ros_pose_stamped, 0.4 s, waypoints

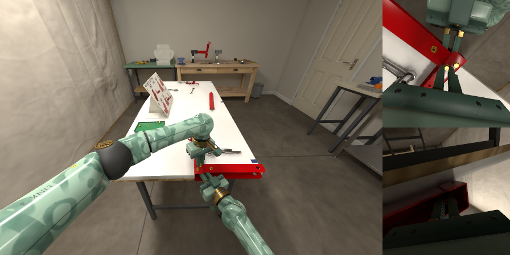R 546 -45 36, 87 49 1, -49 87 0, 10. L 558 -38 72, 0 0 -100, -46 89 0, 10. Base. Head 0 35. Camera 178 0 532, 82 0 -57, 0 -100 0
right_pose: {position: {x: 0.5459, y: -0.0452, z: 0.0358}, orientation: {x: -0.180, y: 0.681, z: 0.180, w: 0.686}}
right_gripper: {position: 0.0100}
left_pose: {position: {x: 0.5585, y: -0.0382, z: 0.0720}, orientation: {x: 0.236, y: -0.972, z: 0.000, w: 0.000}}
left_gripper: {position: 0.0098}
base: {forward: 0.0000, left: 0.0000, turn_left: 0.000}
head: {pan: 0.001, tilt: 0.612}

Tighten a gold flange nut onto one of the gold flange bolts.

right_pose: {position: {x: 0.5457, y: -0.0451, z: 0.0361}, orientation: {x: -0.180, y: 0.681, z: 0.180, w: 0.687}}
right_gripper: {position: 0.0000}
left_pose: {position: {x: 0.5589, y: -0.0403, z: 0.0713}, orientation: {x: 0.035, y: -0.999, z: 0.000, w: 0.001}}
left_gripper: {position: 0.0000}
base: {forward: -0.0001, left: 0.0000, turn_left: 0.000}
